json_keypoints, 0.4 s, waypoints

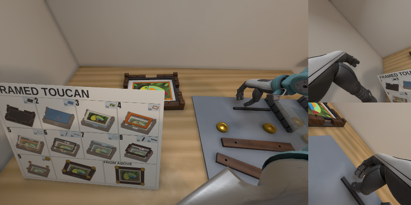R 321 -548 51, 0 0 -100, 96 -29 0, 21, tips 15 29 124, 23 65 125, 7 65 125. L 387 190 483, 31 0 -95, -95 0 -31, 96, tips 15 12 123, 21 -106 124, 4 -106 125. Base. Head -28 49. Camera 180 -37 458, 58 -31 -75, -47 -88 0
{"right": {"points": [321.2, -548.2, 171.0, 301.6, -542.0, 51.0, 340.8, -554.0, 50.9], "thumb": [15.4, 28.8, 123.9], "index": [23.5, 64.6, 125.1], "middle": [6.6, 64.9, 124.9]}, "left": {"points": [349.9, 189.6, 597.4, 331.6, 190.3, 465.4, 442.0, 189.9, 501.0], "thumb": [15.2, 12.0, 123.1], "index": [21.2, -105.6, 124.2], "middle": [4.1, -106.2, 125.3]}, "base": [0.0, 0.0, 0.000], "head": [-0.487, 0.855]}

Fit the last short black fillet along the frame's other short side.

{"right": {"points": [285.7, -579.6, 166.4, 267.7, -570.0, 46.4, 303.0, -590.2, 46.4], "thumb": [15.6, 28.6, 123.9], "middle": [6.6, 65.0, 124.9]}, "left": {"points": [350.7, 190.0, 597.3, 331.7, 189.9, 465.3, 442.3, 190.5, 500.4]}, "base": [-0.4, -0.2, 0.000]}
